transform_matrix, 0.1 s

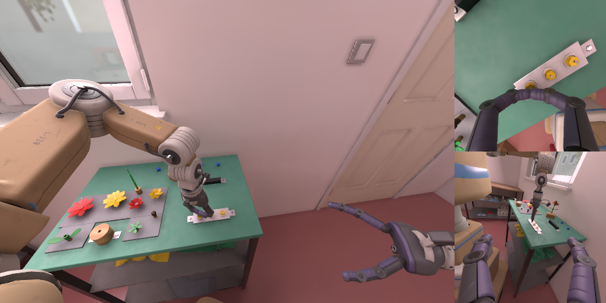R 356 -155 168, -8 97 -21, 97 12 19, 126, tips 0 -74 146, 0 74 147. L 357 232 26, 7 0 -100, -5 -100 0, 0, tips 0 7 129, 0 -5 130. Base. Camera 112 30 531, 75 29 -60, 36 -93 0
right matrix: -0.216 0.973 -0.080 0.356 0.193 0.123 0.973 -0.155 0.957 0.195 -0.214 0.168; gripper: 0.126; thumb: 0.000 -0.074 0.146; index: 0.000 0.074 0.147
left matrix: 0.997 -0.046 0.068 0.357 -0.046 -0.999 -0.002 0.232 0.068 -0.001 -0.998 0.026; gripper: 0.000; thumb: 0.000 0.007 0.129; index: 0.000 -0.005 0.130
base: 0.000 0.000 0.000

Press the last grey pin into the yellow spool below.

right matrix: -0.217 0.973 -0.080 0.356 0.194 0.123 0.973 -0.154 0.957 0.195 -0.215 0.168
left matrix: 0.997 -0.046 0.068 0.357 -0.046 -0.999 -0.002 0.232 0.068 -0.001 -0.998 0.021; thumb: 0.000 -0.003 0.123; index: 0.000 0.010 0.120
